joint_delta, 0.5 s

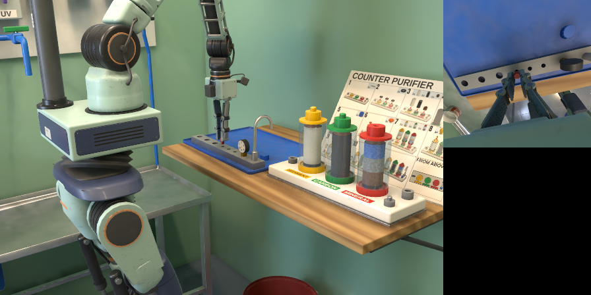R joints -8 39 16 116 -21 28 39, 436 153 67, 0 0 -100, 0 -100 0, 14. Torso joints 428. Base. Camera -385 -1095 479, 52 80 -29, 83 -56 -3

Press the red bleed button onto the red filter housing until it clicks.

R641374577516550614386486
